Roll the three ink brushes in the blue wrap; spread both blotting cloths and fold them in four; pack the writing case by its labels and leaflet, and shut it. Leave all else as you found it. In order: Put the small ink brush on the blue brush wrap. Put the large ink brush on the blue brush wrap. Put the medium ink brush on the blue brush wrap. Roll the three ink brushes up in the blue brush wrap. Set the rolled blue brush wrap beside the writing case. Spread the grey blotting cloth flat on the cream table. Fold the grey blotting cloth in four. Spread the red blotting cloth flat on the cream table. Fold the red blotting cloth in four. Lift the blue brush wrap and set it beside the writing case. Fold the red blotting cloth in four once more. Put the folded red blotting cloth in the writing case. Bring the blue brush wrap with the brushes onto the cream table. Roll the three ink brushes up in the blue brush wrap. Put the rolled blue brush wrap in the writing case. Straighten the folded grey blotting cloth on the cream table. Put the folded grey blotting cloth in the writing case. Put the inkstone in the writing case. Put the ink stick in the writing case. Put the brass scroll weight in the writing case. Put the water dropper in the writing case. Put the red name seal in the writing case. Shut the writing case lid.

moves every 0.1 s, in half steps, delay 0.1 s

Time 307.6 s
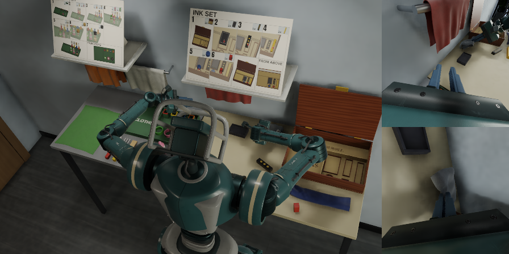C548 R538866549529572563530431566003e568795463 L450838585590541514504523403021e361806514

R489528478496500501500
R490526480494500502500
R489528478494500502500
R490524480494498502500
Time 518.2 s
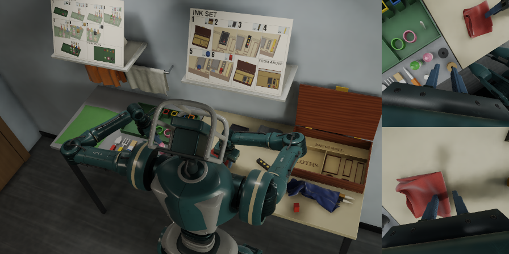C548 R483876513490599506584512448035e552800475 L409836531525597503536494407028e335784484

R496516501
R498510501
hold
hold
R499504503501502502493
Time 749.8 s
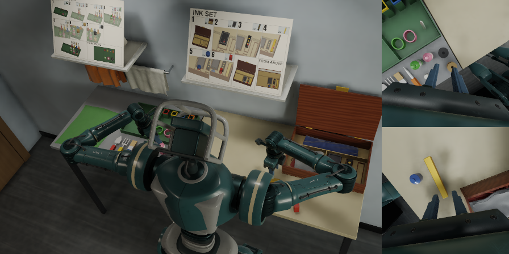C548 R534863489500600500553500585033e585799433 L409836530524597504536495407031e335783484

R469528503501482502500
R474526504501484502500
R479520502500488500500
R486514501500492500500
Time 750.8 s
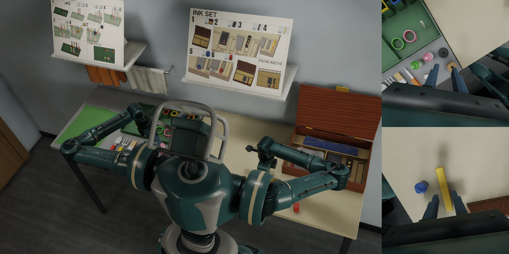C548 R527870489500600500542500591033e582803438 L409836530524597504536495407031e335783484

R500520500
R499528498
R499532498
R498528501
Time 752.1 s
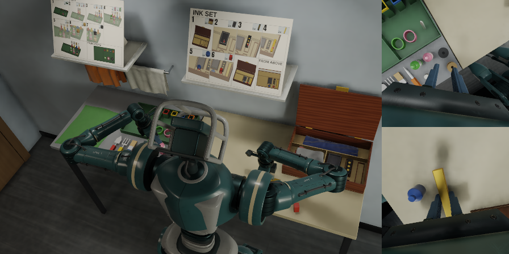C548 R527878489500600500542500591020e581807438 L409836530524597504536495407031e335783484

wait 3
R500496500
R500490500
R500486500
R501482502
R502482499e501486504
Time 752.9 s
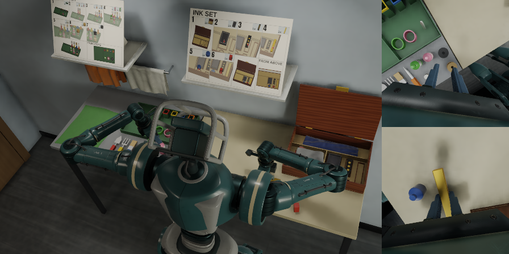C548 R527877489500600500542501591020e581806438 L410836530524597504536495407031e335783484

R502482499
R500484500
R501488502
hold
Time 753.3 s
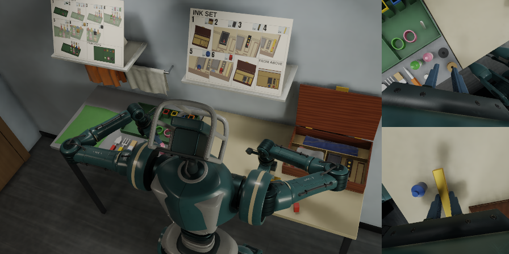C548 R527873489500600500542500591020e582804438 L410836530524597504536495407031e335782484

R500496500
hold
hold
R502486499
R504472499500502500500
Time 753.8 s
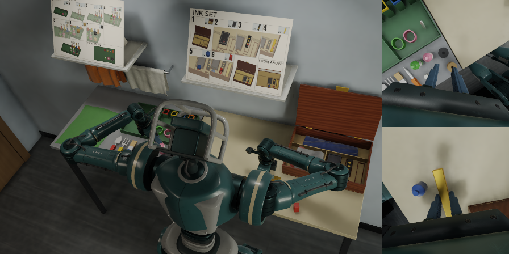C548 R528872489500600500542501591020e582804438 L410836530524597504536495407031e335782484

R506462500502504499500
R508458499500504500500
R511460500500506500500
R513464499500506500500
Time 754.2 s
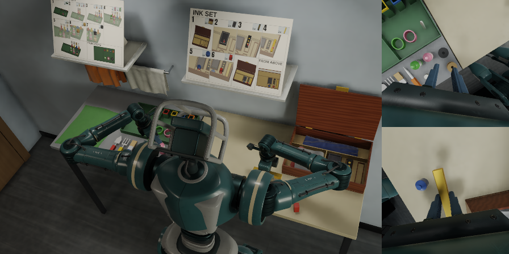C548 R529865489500600500545500589020e583801437 L410836530524597504536495407031e335782484

R518472497499508498500
R523474498500512500500
R530478495500518500500
R536480494500520500500
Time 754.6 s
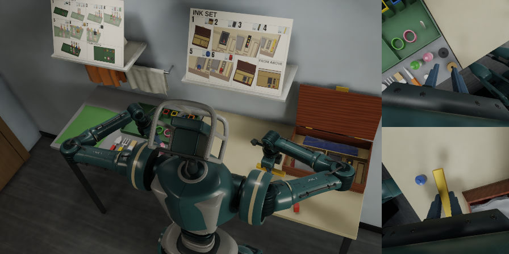C548 R534859488500600500552500585020e585798433 L409836530524597504536495407031e335782484

R543482494500524500500
R548482492500526500500
R552484490500528500500
R553486492500530500500
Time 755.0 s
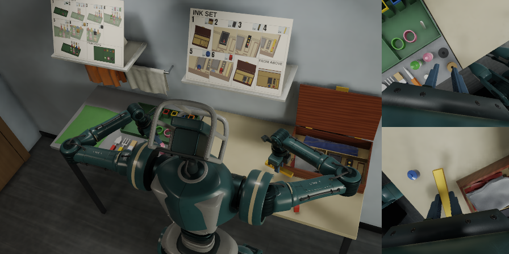C548 R544856487500600500567500574020e588795425 L410836530524597504536495407031e335782484

R553490492499530498500
R554494494499528498500
R554494494500526500500
R556496495500526500500
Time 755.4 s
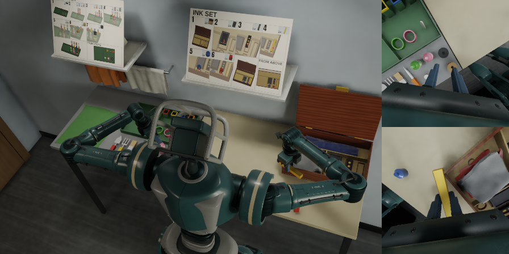C548 R555855485500600500581500559020e589794418 L410836530524597504536495407031e335782484

R558496495500526500500e504484473
R559496496499528498500
R561496498499528498500
R564496499499528498500
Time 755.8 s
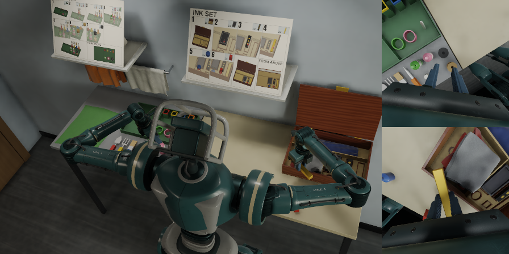C548 R567855485500600499591500542020e590791413 L409836530524597504536495407031e335782484

R566496498501528497500
R566496498501530497500
R566498498499530498500
R566496498499528498500
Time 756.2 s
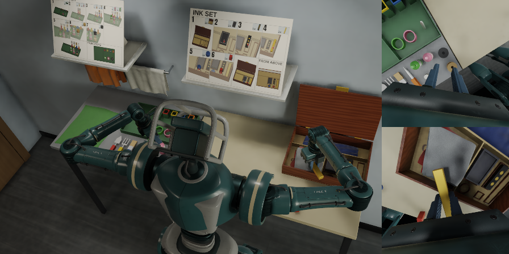C548 R581855484501600499598499522020e590791410 L410836530524597504536495407031e335782484

R566496498499526498500
R564496499501526497500
R561498498501526497500
R559498496501526497500
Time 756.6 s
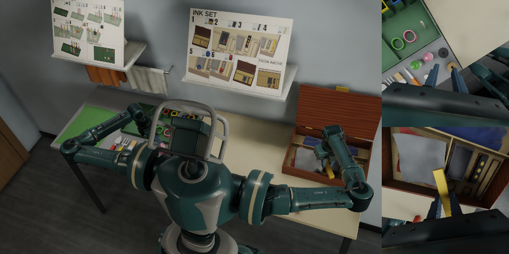C548 R595855484503600499600498503020e590791409 L410836530524597504536495407031e335782484

R559498496499526498500
R559498496499526496500
R559500496500526496500
R559504498500526496500
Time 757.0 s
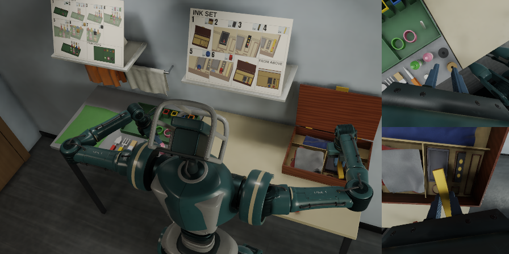C548 R607855483504600498599496484020e590791410 L410836530524597504536495407031e335782484

R559506496500526494500e500500517
R557506497500526494500e500498517
R552508495500524494500e500500515
R545510495500520496500e500506515
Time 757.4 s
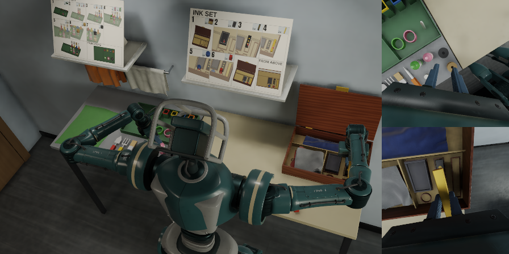C548 R619857482507600496594492466020e590791414 L410836530524597504536495407031e335782484

R535510497500514496500e500502511
R527512498500508496500
R519514499
R513518499499502498500
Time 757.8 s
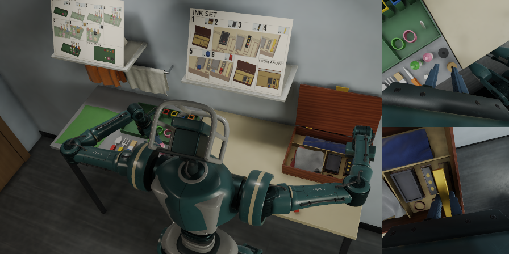C548 R625860481510599496591490459020e589792416 L410836530524597504536495407031e335783484

R508526499
R506530500
R506532498499500498500
R506528498
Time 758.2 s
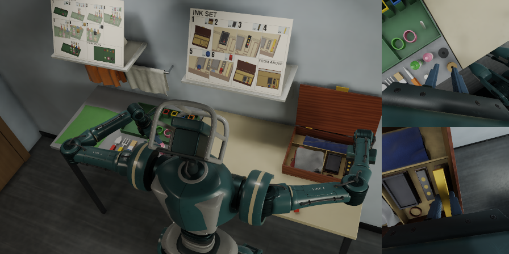C548 R627868481511599495590488459020e589795418 L410836530524597504536495407031e335783484

R504524499
R504516499
R500506500
R500500500
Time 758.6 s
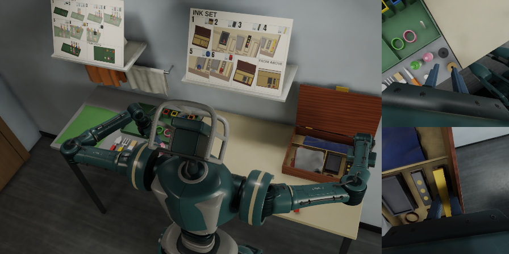C548 R628871481511599495590488459020e589796419 L410836530524597504536495407031e335783484

hold
hold
R500500500
R502502499499500498500
R502506499
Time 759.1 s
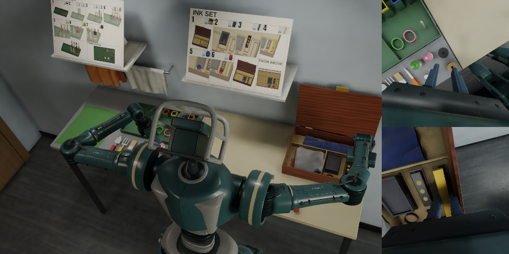C548 R628872481511599495590488459020e589797419 L410836530524597504536495407031e335783484

R502506499499498498500
R500506500
R500504500
R500504500
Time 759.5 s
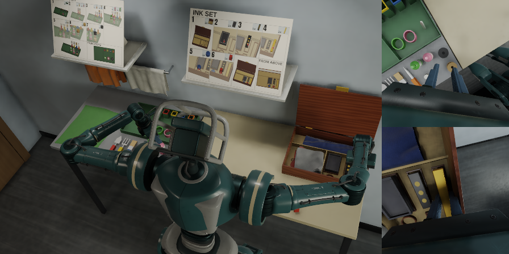C548 R628874481512599495591487460020e588798419 L410836530524597504536495407031e335783484

R500502500
R500502500
R499500498
hold
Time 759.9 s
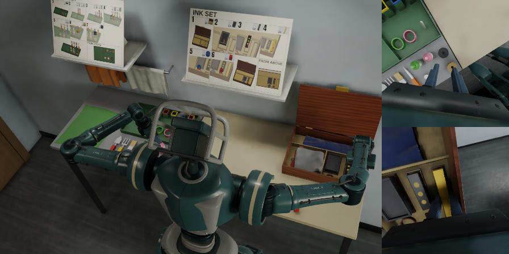C548 R628875481512599495591487460020e588798420 L410836530524597504536495407031e335783484

hold
R499500498
hold
hold
R499504498500500500510
R499504498500500500505
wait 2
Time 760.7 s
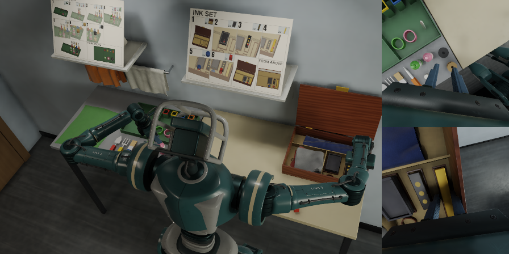C548 R628875481512599495591487460025e588798419 L409836530525597504536495407031e335783484

hold
hold
R501496497
R499490498
R500482500
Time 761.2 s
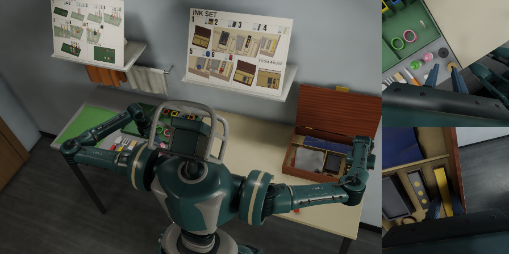C548 R628874481512599495591487460025e588798419 L410836530524597504536495407031e335783484

R498476501
R499472503
R497470503
R490462502501500502500
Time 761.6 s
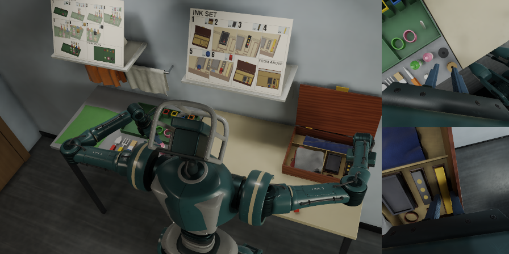C548 R628869481512599495591487460025e589796418 L410836530524597504536495407031e335783484

R483454500502500506500
R479450502503500507500
R481458501501502508500
R489474500500502506500
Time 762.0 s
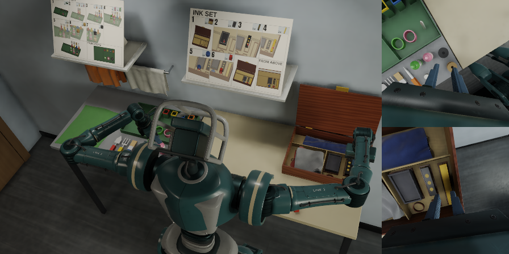C548 R624859481508600497591492459025e590793415 L409836530524597504536495407031e335783484

hold
R500500500
hold
hold
hold
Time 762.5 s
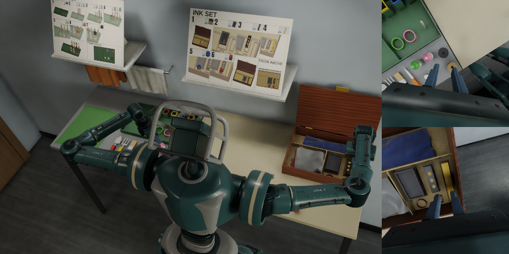C548 R623858481506600497591493458025e590792415 L409836530524597504536495407031e335783484

R482498498500498500503
R463494497501496502504e502490482
R449490496501494502500e502486478
R443488497501494502500
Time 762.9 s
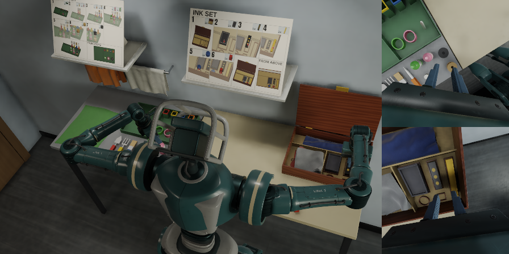C548 R617857481506600497592494461029e590791412 L409836530524597504536495407031e335782484

R435488498501494504500
R430488497501494504503
R429492495501494504500
R428494496501492502500
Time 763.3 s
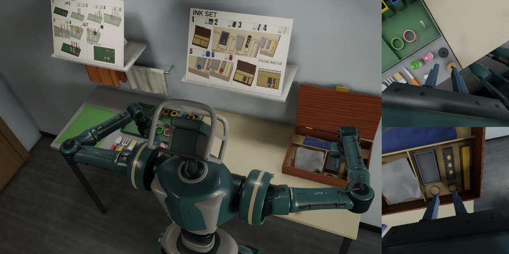C548 R603855480504600499593496465032e590790407 L409836530524597504536495407031e335782484

R428498496499492503500
R428500496499492503504
R426502497500490504500
R423500496501490504500
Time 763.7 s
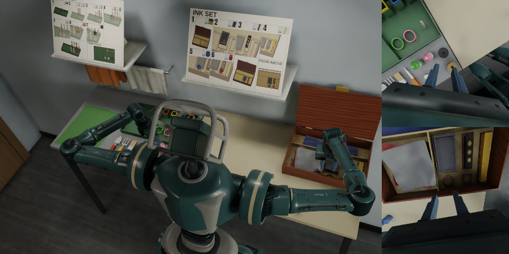C548 R588854480503600499596497471036e590790405 L409836530524597504536495407031e335782484

R421502495501490502500
R419502495501488502504
R417504496499488503500
R417502496501488502500
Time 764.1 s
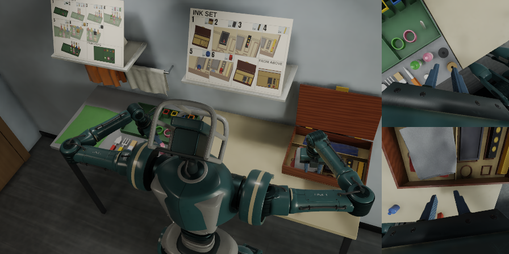C548 R571855479501600499598498478040e590791406 L409836530524597504536495407031e335782484

R417504496501488502500e501500523
R419504495501488502503e500500528
R419504497501490502500e498510533
R422504498499490503500
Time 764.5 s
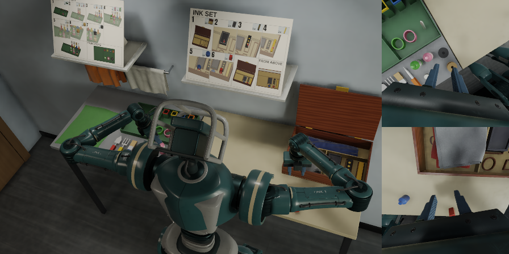C548 R554855478501600500599499487043e590792412 L409836530524597504536495407031e335782484

R425504499499490503500
R427506501500492500500
R429510500500492500500
R430514502500492500503
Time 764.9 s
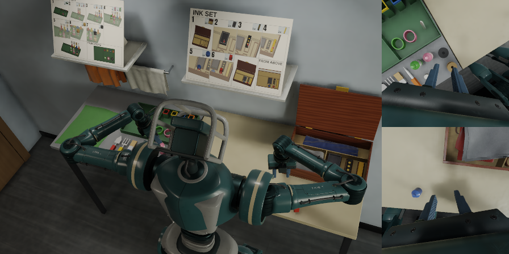C548 R538857478500600500600500493043e588796422 L409836530524597504536495407031e335782484

R429522504500492500500
R427526505501492502500
R431528505501494502500e478522558
R439528504500494500500e476522554
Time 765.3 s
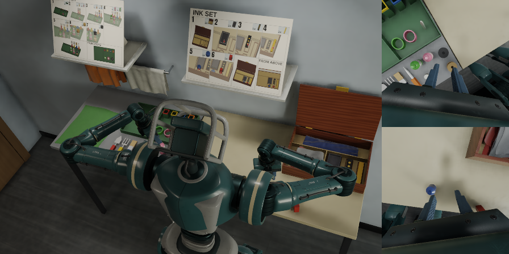C548 R523862479500600500600500498046e584802434 L409836530524597504536495407031e335782484

R452522504500496500500
R465516503500496500500
R481508501
R494504500
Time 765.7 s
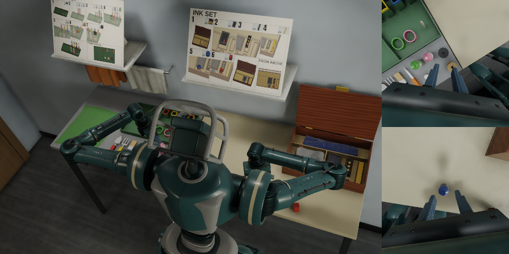C548 R516865479501600500600499501046e580806441 L409836530524597504536495407031e335782484

hold
hold
R500510500
R498520501
R498530501
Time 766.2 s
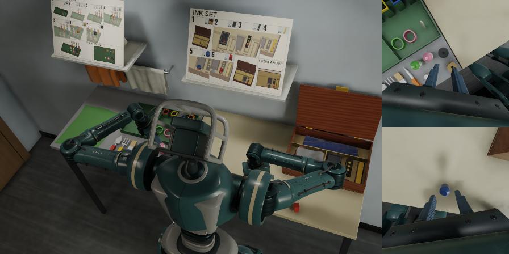C548 R515867479500600500600500501046e580807441 L409836530524597504536495407031e335782484

R498534501500500500497
R498536501
R498534501
R498528501
